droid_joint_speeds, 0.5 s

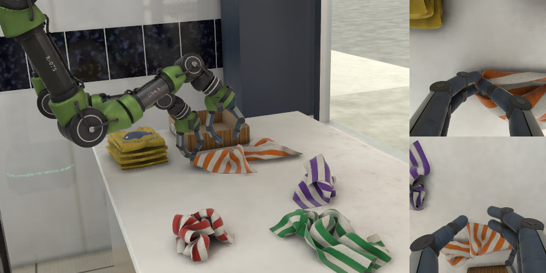R joints -18 14 99 -24 -70 -147, 618 -97 173, 15 0 -99, -96 25 -14, 29, tips 0 -23 145, 12 23 147, -12 23 147. L joints -12 5 90 -14 -54 -159, 569 143 44, 5 0 -100, 99 9 5, 0, tips 0 8 145, 12 -4 146, -12 -5 147. Torso joints 721. Base. Camera 132 -1485 644, 27 91 -30, 95 -30 -5

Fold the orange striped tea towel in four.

[-0.04, 0.11, -0.21, -0.04, -0.01, 0.12, 0.77, 0.000, 0.000, 0.000, 0.000, 0.000, 0.000, 0.000, 0.000, 0.000, -0.10, -0.30, 0.32, -0.09, -0.05, 0.14, 1.00, 0.000, 0.000, 0.000, 0.000, 0.000, 0.000, 0.000, 0.000, 0.000, 0.000, 0.000, 0.000, 0.000]
